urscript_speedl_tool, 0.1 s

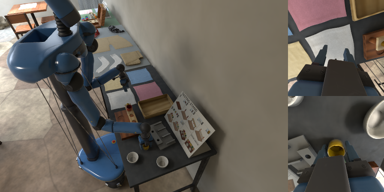R -23 1164 694, -1 100 0, -95 -1 -32, 59. L -199 1052 1245, 14 99 -4, -13 -2 -99, 55. Base. Camera 2015, -2 68 73, 100 3 0

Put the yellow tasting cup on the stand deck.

speedl(in_tool([0.000, 0.005, 0.001, 0.00, 0.00, 0.00]), a=5) # right
rq_move(104) # right
speedl(in_tool([0.000, 0.000, 0.000, 0.00, 0.00, 0.00]), a=5) # left
rq_move(105) # left
set_base([0.000, 0.000, 0.00])
